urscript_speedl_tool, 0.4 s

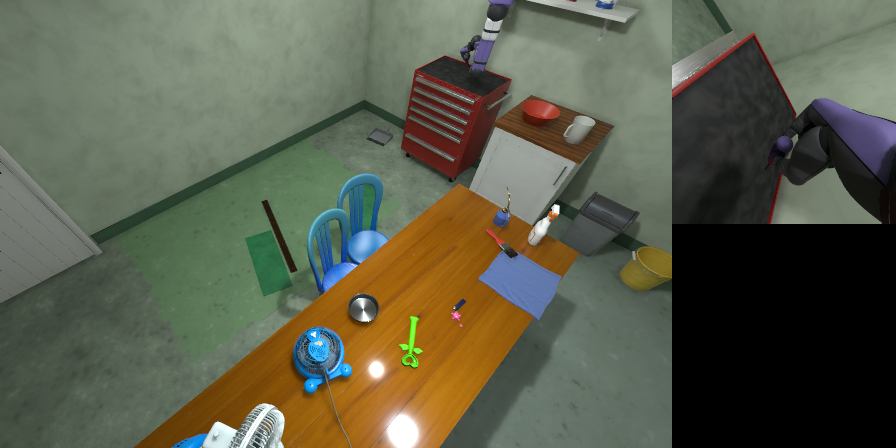R 1040 1095 2685, 42 86 27, -55 1 84, 3, tips 10 29 121, 17 60 122, 7 33 70, -8 29 64, -17 31 57. Base. Camera 2238, 0 76 65, 100 0 0

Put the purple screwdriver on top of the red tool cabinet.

speedl(in_tool([0.000, 0.000, 0.000, 0.00, 0.00, 0.00]), a=5)
rq_move(255)
set_thumb([0.000, 0.000, 0.000])
set_index([0.000, 0.000, 0.000])
set_middle([0.000, 0.000, 0.000])
set_ring([0.000, 0.000, 0.000])
set_little([0.000, 0.000, 0.000])
set_base([0.120, -0.053, 0.133])
